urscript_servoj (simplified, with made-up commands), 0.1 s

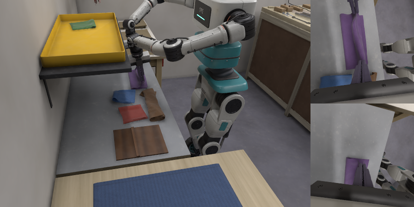R joints 94 55 -120 92 -76 66 -58, 430 -309 58, -15 14 -98, -99 2 16, 2. L joints 72 -4 -89 62 85 -80 -25, 436 -102 58, -16 -14 -98, -99 2 16, 2. Torso joints 403. Base. Camera 657 1172 756, -19 -80 -56, -97 22 1
right: servoj([1.6340, 0.9617, -2.0998, 1.6066, -1.3236, 1.1453, -1.0060])
right: rq_move(251)
left: servoj([1.2492, -0.0686, -1.5488, 1.0819, 1.4754, -1.3961, -0.4410])
left: rq_move(251)
set_torso([0.403])
set_base([0.000, 0.000, 0.0000])

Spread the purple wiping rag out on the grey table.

right: servoj([1.6628, 1.0073, -2.1010, 1.6824, -1.3946, 1.0956, -0.9601])
right: rq_move(255)
left: servoj([1.2741, -0.0412, -1.5636, 1.1706, 1.4190, -1.3692, -0.3758])
left: rq_move(255)
set_base([0.000, 0.000, -0.0004])
